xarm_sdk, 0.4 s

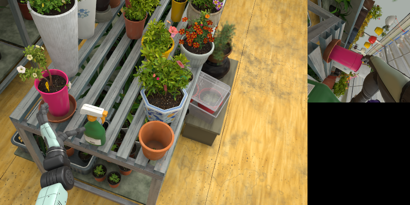R 641 -319 161, 8 -99 -13, 99 6 14, 96, tips 15 -26 115, 21 119 115, 4 121 117, -12 121 113, -28 117 92. Camera 172 61 1053, 22 -55 -81, -88 -48 8
arm.set_servo_cartesian([641.2, -319.2, 160.5, 131.4, 79.0, 45.4])
arm.set_gripper_position(850)
arm.move_thumb(15.1, -26.3, 114.8)
arm.move_index(21.2, 119.5, 115.4)
arm.move_middle(4.4, 120.7, 116.8)
arm.move_ring(-12.0, 120.8, 112.6)
arm.move_little(-28.4, 117.4, 92.0)

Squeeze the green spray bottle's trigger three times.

arm.set_servo_cartesian([556.4, -320.5, 183.0, 123.1, 71.5, 42.1])
arm.move_thumb(15.3, -26.6, 114.5)
arm.move_index(21.3, 120.2, 115.6)
arm.move_middle(4.5, 120.1, 116.5)
arm.move_ring(-11.9, 120.9, 112.5)
arm.move_little(-28.5, 117.9, 91.4)
